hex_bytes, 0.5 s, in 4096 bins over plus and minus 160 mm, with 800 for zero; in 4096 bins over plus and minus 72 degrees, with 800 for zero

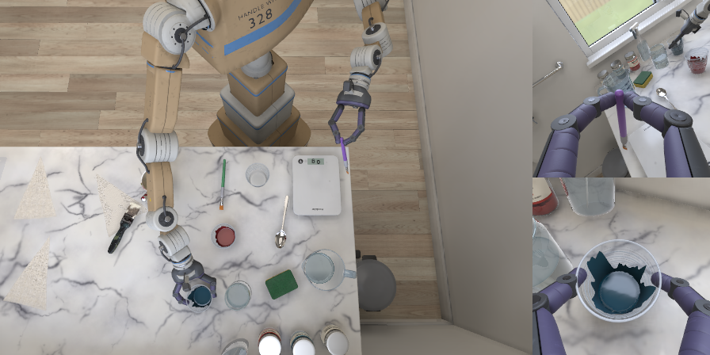R -207 1057 -137, 21 65 -73, -96 -1 -28, 70, tips 0 -46 146, 0 40 143. L 212 827 306, -29 21 -93, -84 41 35, 4, tips 0 9 146, 0 -12 146. Camera 2028, 0 97 23, 100 0 0

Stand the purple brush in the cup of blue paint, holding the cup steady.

9317665B68458017D091F8008158018007EC7F7800800800800800800FFF80081F8098007C0815
